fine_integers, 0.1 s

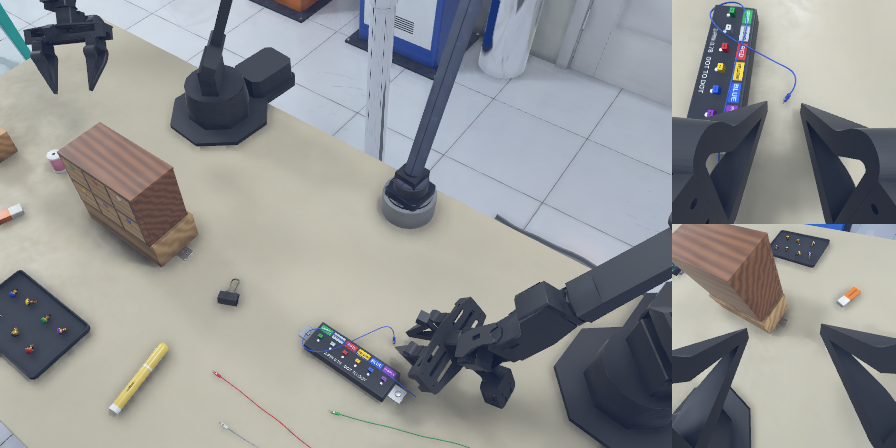R 309 -537 188, 49 54 -69, 64 -76 -13, 66. L 237 184 34, 7 -64 -76, -99 -12 1, 30. Camera 628 401 880, -45 -42 -78, -67 74 -1
30942,-53679,18786,-24453,-8204,-9737,6600,23710,18387,3435,19308,-17131,6957,3010

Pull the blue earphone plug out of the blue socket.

30935,-53675,18759,-24448,-8176,-9746,6600,23841,20023,6943,19337,-16870,7189,3093
